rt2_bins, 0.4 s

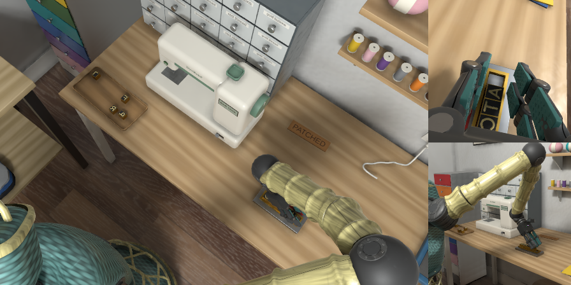R 544 -476 65, -14 -67 -73, -98 21 0, 34. Camera 176 -281 1286, 36 11 -93, 44 -90 6

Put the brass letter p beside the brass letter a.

0 132 160 145 128 128 147 188
